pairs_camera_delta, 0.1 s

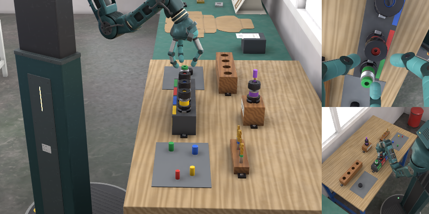R 82 -162 1924, 1 91 42, -95 -13 29, 52, tips 0 -34 152, 29 17 152, -29 17 152. Base. Camera 849, -1 -91 -42

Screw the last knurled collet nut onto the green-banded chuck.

position x=-6 y=-17 z=+41 rotation rx=+0.2 ry=-6.1 rz=-2.4 grip=+2 thumb thumb_x=+0 thumb_y=-1 thumb_z=+0 index index_x=+1 index_y=+0 index_z=+0 middle middle_x=+0 middle_y=+0 middle_z=+0 | base forward=+0 left=+0 turn_left=+0.0
